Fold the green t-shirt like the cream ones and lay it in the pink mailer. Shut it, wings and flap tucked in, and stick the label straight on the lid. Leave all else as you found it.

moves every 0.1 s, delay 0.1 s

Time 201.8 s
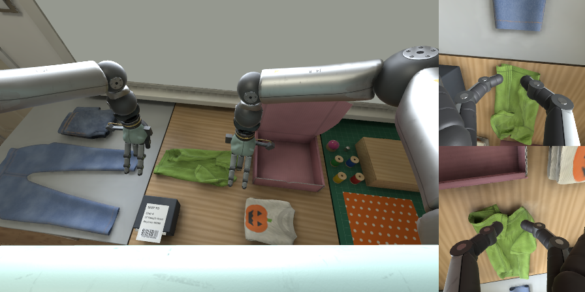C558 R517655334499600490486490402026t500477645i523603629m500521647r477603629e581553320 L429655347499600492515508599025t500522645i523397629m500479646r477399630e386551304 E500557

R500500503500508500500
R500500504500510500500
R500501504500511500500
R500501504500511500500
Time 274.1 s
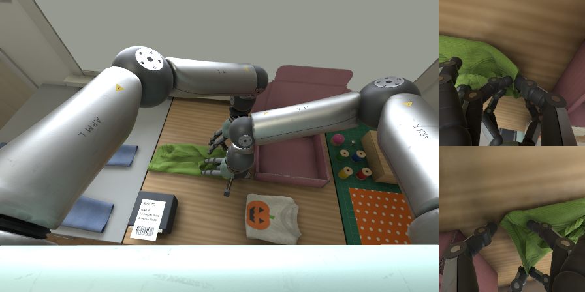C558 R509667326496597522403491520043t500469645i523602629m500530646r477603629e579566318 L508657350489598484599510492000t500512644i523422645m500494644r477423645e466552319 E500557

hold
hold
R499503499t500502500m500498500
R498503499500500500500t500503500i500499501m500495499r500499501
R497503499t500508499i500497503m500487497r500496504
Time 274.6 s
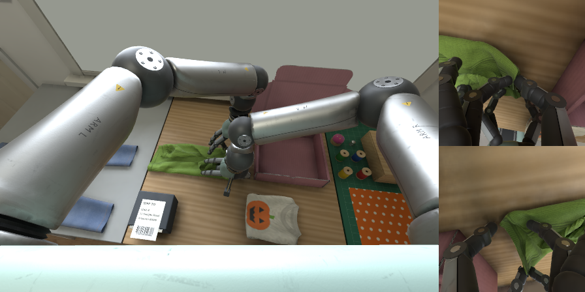C558 R509667327496597522402491520043t500469644i523602629m500530646r477603629e578566318 L508657350489598484599510492000t500512644i523422645m500494644r477423645e466552319 E500557

R497503500500500500500t500511498i500494505m500485496r500494505
R496503500500500500500t500516496i500494505m500480494r500494505
R496503499t500517495i500494505m500481493r500494505
R497502499500500500500t500515496i500494505m500485495r500494505
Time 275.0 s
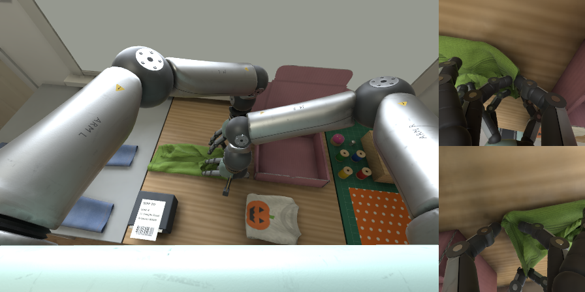C558 R508668327498598522402493520019t500477643i523598633m500514642r477597634e576566319 L508657350489598484599510492000t500512644i523422645m500494644r477423645e466552319 E500557

R497500499t500511498i500493505m500491498r500493505
R497499499500501499500t500505500i500493504m500498501r500494504
Rt500503501i500493504m500500502
R498500499i500493504m500500502r500495503
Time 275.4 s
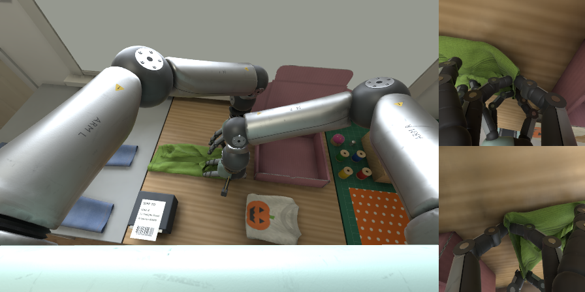C558 R507668327498598522402494521000t500487641i523590639m500504640r477590639e575567319 L508657349489598484599510492000t500512644i523422645m500494644r477423645e465552319 E500557

R498501499t500505499i500493504m500498500
R497501500t500506499i500493504m500496499r500495503
Rt500507498m500494498
R497501499t500510497m500489496
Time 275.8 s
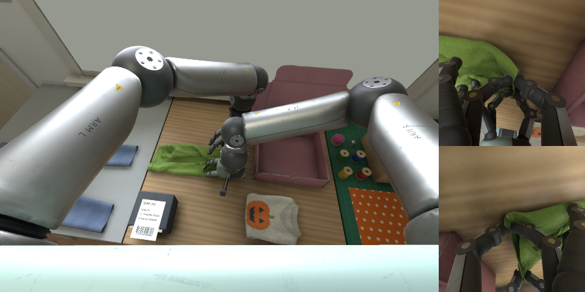C558 R506668327499598522402494521000t500488642i523583643m500505642r477586642e574567319 L508657349489598484599510492000t500512644i523422645m500494644r477423645e466552319 E500557

Rt500511496m500487494
R498501499t500512495m500485493
R498502500t500513495
R497502500
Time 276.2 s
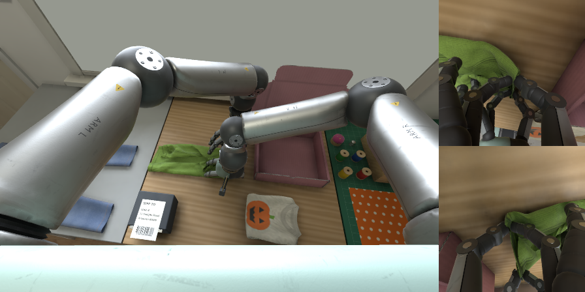C558 R506668327498598522402494521000t500488643i523581644m500505643r477584643e573567319 L508657349489598484599510492000t500512644i523422645m500494644r477423645e466552319 E500557

Rm500484492r500499500
R498502499
Rr500498501
Rt500513494r500496502
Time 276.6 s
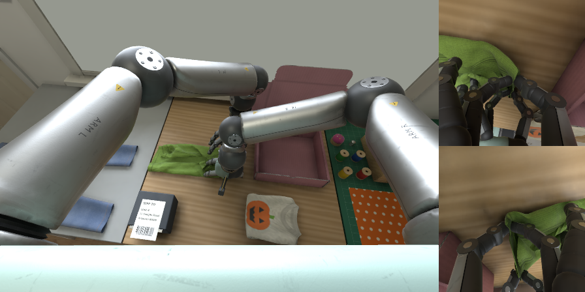C558 R505668327498598522402494521000t500489643i523581644m500505643r477583643e573567319 L508657350489598484599510492000t500512644i523422645m500494644r477423645e466552319 E500557

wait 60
R499501499
R499495499
R498488499500499500500 L498498499
R498483499t500511496m500487494r500498501 L498497499
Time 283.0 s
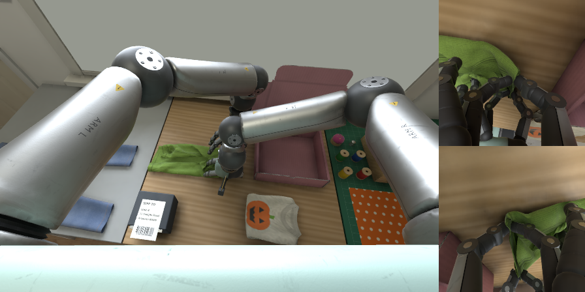C558 R505667327498598522402494521000t500489643i523580644m500505643r477580644e573567319 L508657349489598484599510492000t500512644i523422645m500494644r477423645e466552319 E500557

R497483498501499500500t500506498i500499500m500494498e498488503 L497496498
R496483499501499500500t500504499m500496499e496481505 L496496498
R495483499t500505499i500499500e496477506 L496495499
R495483500500499500500t500505498i500499500e496481504 L496495499
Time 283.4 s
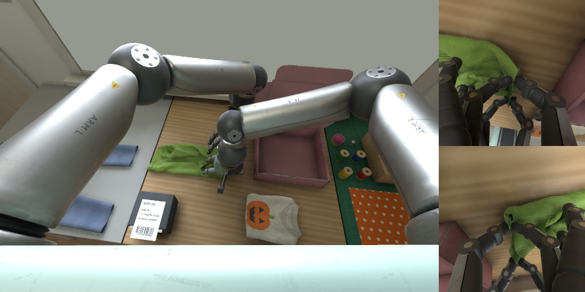C558 R504660327498597522402493519000t500489644i523579645m500505643r477579645e572561321 L507655349489598484599510492000t500512644i523422645m500494644r477423645e464551319 E500557

R495483499500498500500m500495498e497487502 L495494499
R494483499501499501500t500506498m500494498e498483503 L493492500
R493483500e495478504 L492490500
R490483501500500501500e493480503 L490487500
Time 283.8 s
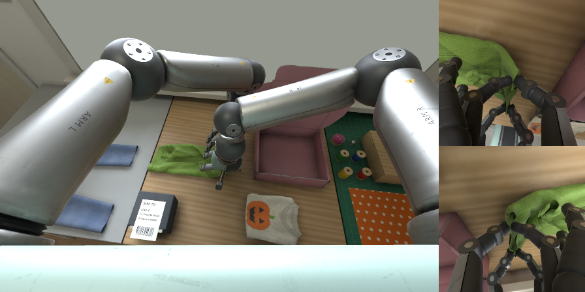C558 R502653327496597523402492518000t500489644i523578645m500506644r477579645e570553322 L505653350489598484599510492000t500512644i523422645m500494644r477423645e462549320 E500557

R486482501500499501500 L487483501e489485503
R484483501500499502500 L485482501e489481501
R483483501 L483481501e486482502
R483485502501500501500 L482482501
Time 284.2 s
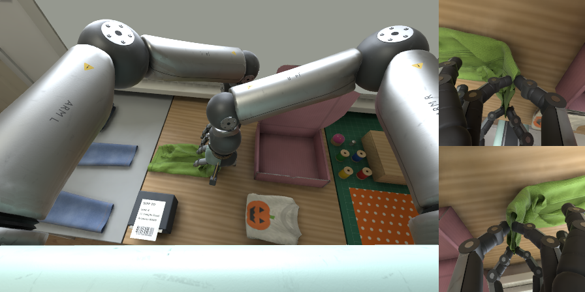C558 R497646328494597523402490517000t500489644i523578645m500506644r477579645e567546323 L501646350489598484599510492000t500512644i523422645m500494644r477423645e456542321 E500557

R481486502501500502500m500493498e491501501 L480484502
R480487502e490504501 L479486502
R479487502500500501500 L479487502
R478488502501499501500t500507497 L478488502
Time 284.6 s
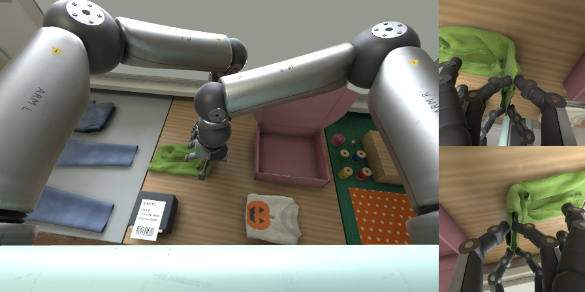C558 R489640329492597524402488517000t500489644i523578645m500506644r477579645e562545323 L492640351489598484599510492000t500512644i523422645m500494644r477423645e448536322 E500557

R477490502501499502500 L476490502
R476492502 L475492503
R476495503500500502500 L476495503
R476498503 L476498503
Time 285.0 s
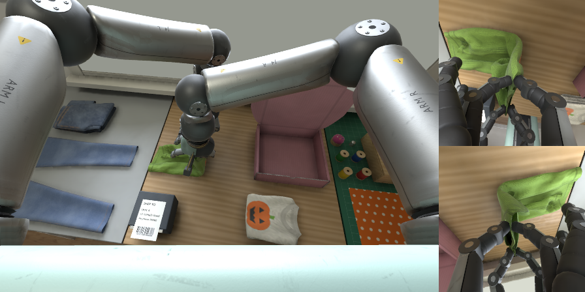C558 R481636330490597524402486516000t500489645i523578645m500505644r477579645e555544323 L484636353489598484599509492000t500512644i523422645m500494644r477423645e439533322 E500557

R476500503501500502500 L476500502
R476500503 L476500502
R476500502501499502500e481501498 L476500503
R477501502e482501497 L477501503
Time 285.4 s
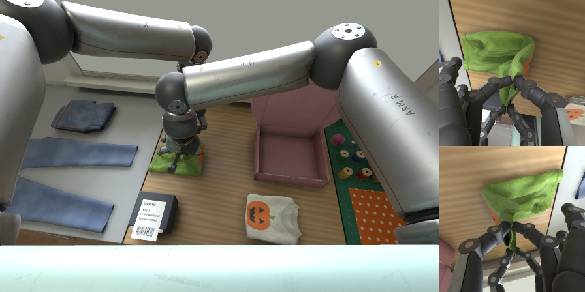C558 R469636332488596525403484516000t500489645i523578645m500505644r477579645e547545322 L472636354489598484599509492000t500512644i523422645m500494644r477423645e431532321 E500557

R479502503501500502500e483503498 L477502502
R480503502500500502500 L479503502500500501500
R481504502500499502500 L480504502
R482506502 L481506502
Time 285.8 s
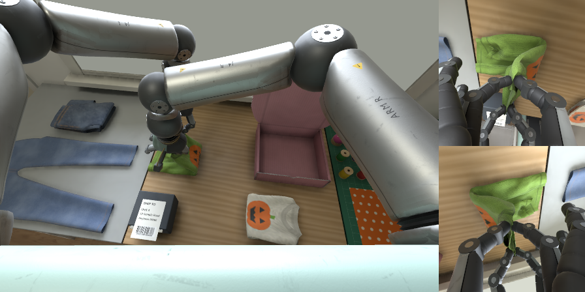C558 R459637333485596525403481515000t500489645i523578645m500505644r477579645e539545321 L462636356489598484599510492000t500512644i523422645m500494644r477423645e425531320 E500557

R483509502501500502500 L483508502
R484510501 L484510501
R485511502 L485511501
R486510501501499502500 L486511501
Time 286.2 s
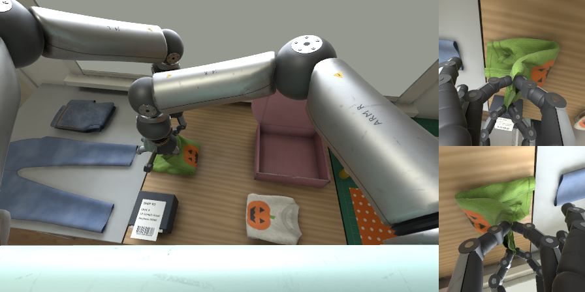C558 R451640335483595525403479515000t500489645i523578645m500505644r477579645e533549319 L454640357489598484599510492000t500512644i523422645m500494644r477423645e420533320 E500557

R488510501 L487510501
R489510501 L489510501
R490510501500500502500 L490510501
R490511500 L489510500
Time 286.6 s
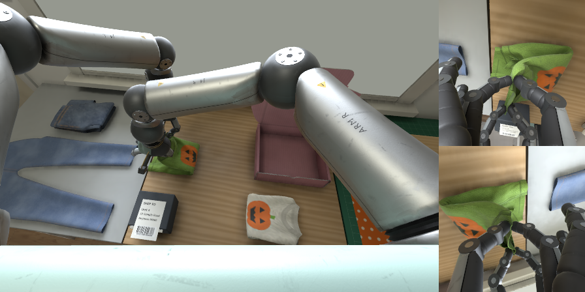C558 R444645336482595525404478514000t500489645i523578645m500505644r477579645e528552317 L448645358489598484599510492000t500512644i523422645m500494644r477423645e418536319 E500557

R491511501501500502500 L490510500
R491511500501499502500 L491511500
R493510500 L492510500
R497506500 L496506500
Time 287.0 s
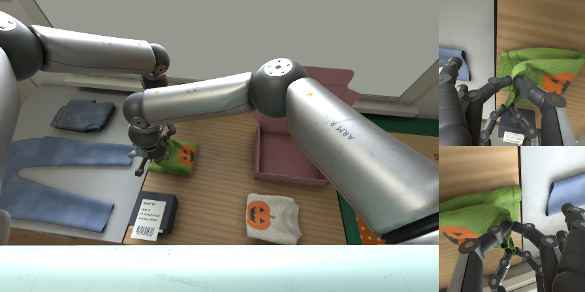C558 R440650336479594526404475513000t500489645i523578645m500505644r477579645e525556316 L444650359489598484599510492000t500512644i523422645m500494644r477423645e416539319 E500557

R499501499500500501500
hold
hold
hold
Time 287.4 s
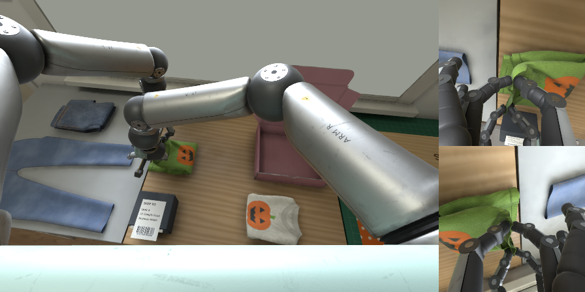C558 R439652336478594526404474513000t500489645i523578645m500505644r477579645e524558315 L442652359489598484599510492000t500512644i523422645m500494644r477423645e416540319 E500557

L500499499
R502499499 L501499499
L502499499
hold
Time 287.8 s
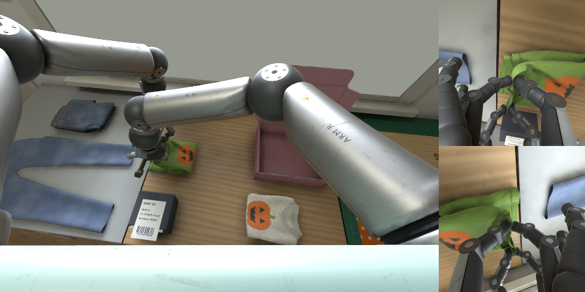C558 R439652336478594526404474513000t500489645i523578645m500505644r477579645e524558316 L442652359489598484599510492000t500512644i523422645m500494644r477423645e416540319 E500557

hold
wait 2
R499501499 L498501499
R496504499 L495503499
R494506499501500501500e495501497 L494505499
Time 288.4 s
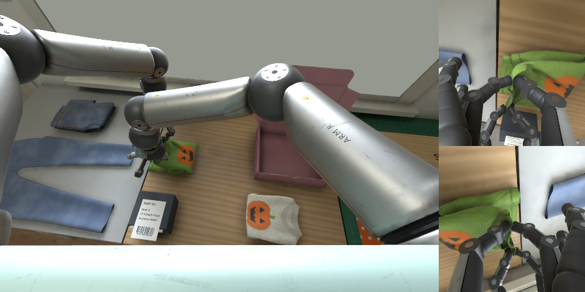C558 R439653336478594526404474513000t500489645i523578645m500505644r477579645e524558315 L442652359489598484599510492000t500512644i523422645m500494644r477423645e416540319 E500557

R494506498 L494506499
R495507499500500501500 L494507498
R495508499500499502500 L494508498
R495508498 L495509498e498512501
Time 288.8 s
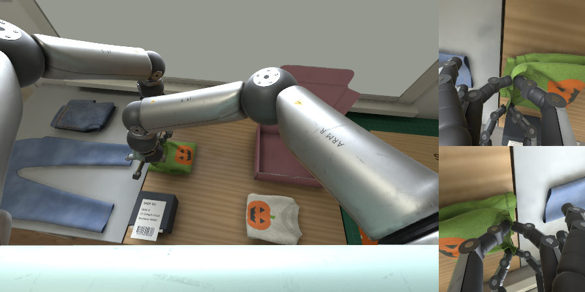C558 R436656336477594526405473513000t500489645i523578645m500506644r477579645e521559314 L439655359489598484599510492000t500512644i523422645m500494644r477423645e415542319 E500557

R496509498 L496510498e498515499
R495509498 L497509498e499514500
R497509498e497513496 L498508498e501513500
R498507498e500513496 L499507499e502510500
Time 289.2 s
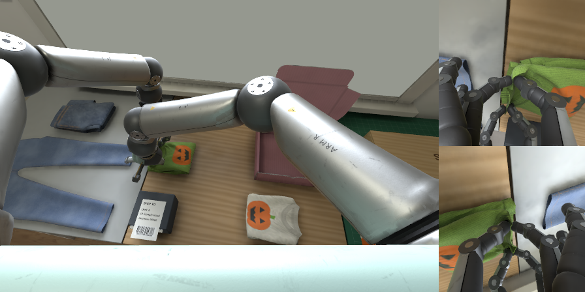C558 R433660336476593526405472512000t500489645i523578645m500506644r477579645e519562312 L437660359489598484599510492000t500512644i523422645m500494644r477423645e413547319 E500557

R500507498e499512496 L500507498e503507501
R500503499 L500503499
L500501498
hold
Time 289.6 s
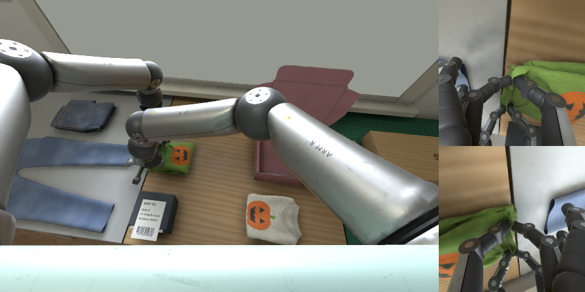C558 R432663336475593526405472512000t500489645i523578645m500505644r477579645e519567311 L436663358489598484599510492000t500512644i523422645m500494644r477423645e413549319 E500557

R501499499
hold
hold
L502499499
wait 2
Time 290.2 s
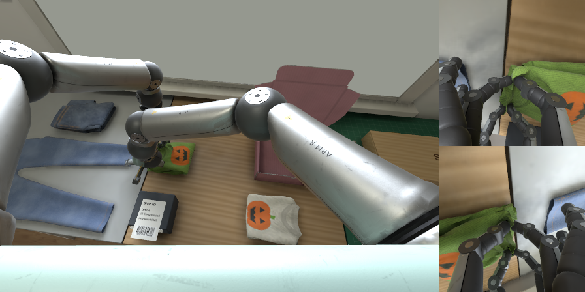C558 R432663336475593526405472512000t500489645i523578645m500505644r477579645e519567311 L436663358489598484599510492000t500512644i523422645m500494644r477423645e413549319 E500557

L501498499
hold
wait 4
R500499499500500501500t500506498i500502499m500494498r500502499 L500499499t500495498i500498499m500505499r500497499
R499498499t500503499i500511494m500499500r500511494 L498499499t500498499i500489495m500500501r500488493
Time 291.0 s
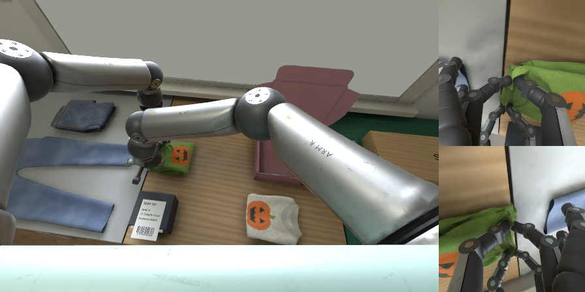C558 R432663336475593526405472512000t500489645i523578645m500506644r477579645e519567311 L436663358489598484599510492000t500512644i523422645m500494644r477422645e413549319 E500557

R498498499501500501500t500499500i500517490m500505502r500518489 L497499499t500501501i500484491m500496502r500481488
R498498499501500502500t500498500i500519488m500506502r500516490 L498499499t500504501i500482489m500493502r500483489
R498498499t500494500i500516489m500509501r500512491 L498499500t500505501i500487491m500492502r500485489
R498498500t500498501m500504501r500509493 L498498500t500503501i500490492m500496501r500492494
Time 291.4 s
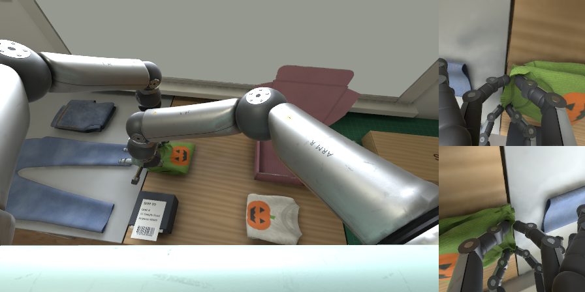C558 R431663336473593527406469512005t500488645i523596634m500510646r477596635e519567311 L435663359489598484599510492007t500513645i523404635m500489646r477404634e413549318 E500557

R498498500500499502500t500496500m500504500r500504496 L498498499t500504500m500495500r500495496
R498498499t500498500 L498499499t500502500m500498500
R499498499t500495500m500505500r500504496 L498499499t500505500i500499499m500495500
R498498499501500501500t500498500m500501500r500502498 L497498499t500502500m500499500
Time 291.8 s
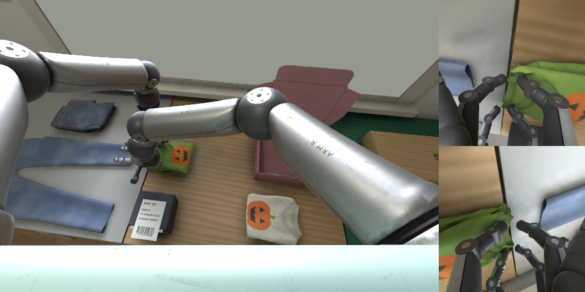C558 R430662336472592526406468511013t500484645i523603629m500515646r477598633e520567311 L434663359489598484599510492015t500517645i523398629m500484646r477397629e412549318 E500557

R497494500501500502500t500496500m500504500 L495495500t500505500m500496500
R496490500t500498500m500501500 L493492500t500502500i500499499m500499500
R497488500500500501500t500495500m500505500r500505495 L495489500t500505500m500495500
R499487499t500493500m500507500 L498488500t500507500m500493500
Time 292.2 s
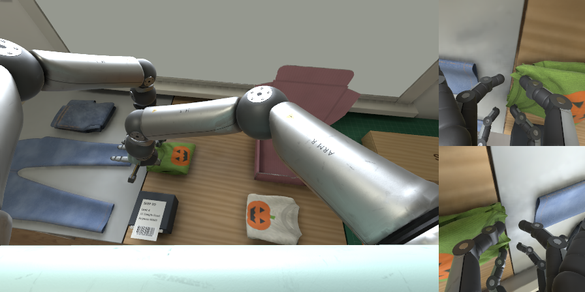C558 R428660336470591527407466511020t500480645i523603629m500518646r477597634e519566311 L431661359489598484599510492022t500521645i523399631m500481647r477397629e411548318 E500557

R502485498500500499500t500493500m500507500 L500486500t500506500i500498498m500494500
R504484498 L502485499
R506485497499500498500 L503483500
R508485497499501498500 L503483500
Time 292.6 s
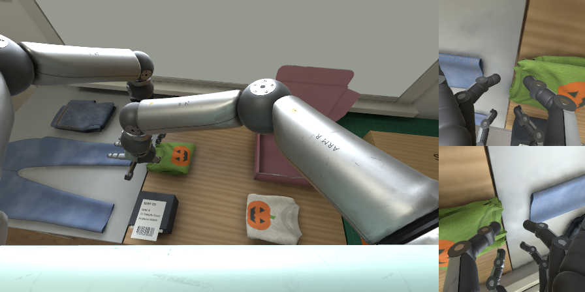C558 R429654336471592527406467511034t500474645i523603629m500525647r477598633e520563313 L431655359489598484599510492034t500527645i523399631m500475647r477397629e409544317 E500557

R509485496500501498500 L504483500
R511487496500500498500 L504485500
R511488496500500498500 L505486500
R511490496 L505487500
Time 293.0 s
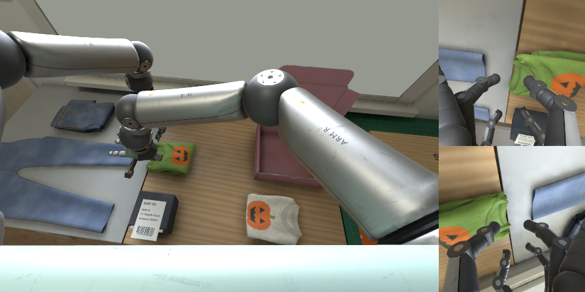C558 R432648335474593527405470512035t500473645i523603629m500525647r477598633e522560314 L432649360489598484599510492035t500527645i523399631m500475647r477397629e409541317 E500557

R508494497 L504491500
hold
R501499499
hold
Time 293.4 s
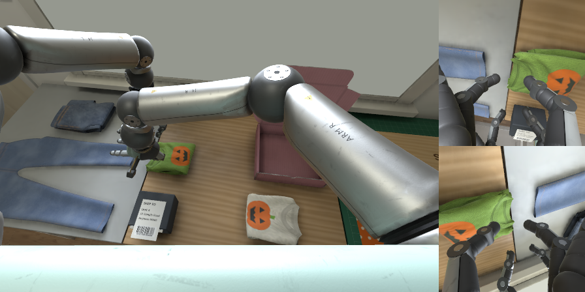C558 R435646334475593527405471512035t500473645i523603629m500525647r477598633e524558316 L433646360489598484599510492035t500527645i523399631m500475647r477397629e409539317 E500557

Rr500504497
Rt500493502i500496503m500507502r500500499
Rt500480504i500487510m500522504r500491506
Rt500462502i500479514m500538502r500481512
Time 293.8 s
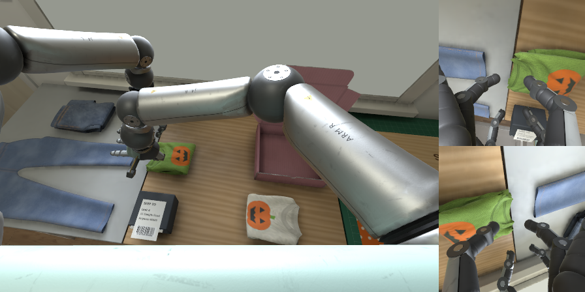C558 R435646334475593527405471512037t500472645i523602630m500527647r477599632e524558315 L433646360489598484599510492035t500527645i523399631m500475647r477397629e409539317 E500557

Rt500461499i500478513m500538498r500479512
Rt500468496i500483509m500524497r500484509
Rt500483496m500514497r500491504
Rt500491497
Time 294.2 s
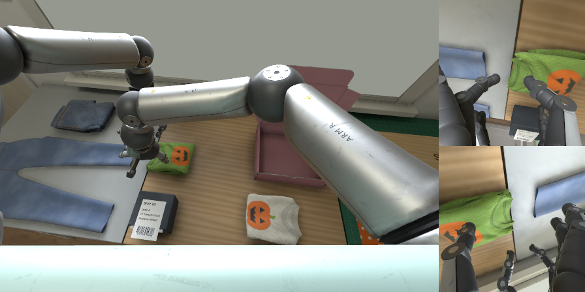C558 R435646334475593527405471512121t500430647i523577646m500569648r477577646e524558315 L433646360489598484599510492035t500527645i523399631m500475647r477397629e409539317 E500557

hold
Ri500499500
Lt500507502i500502501m500493502r500504503
Lt500520505i500511508m500478504r500513510
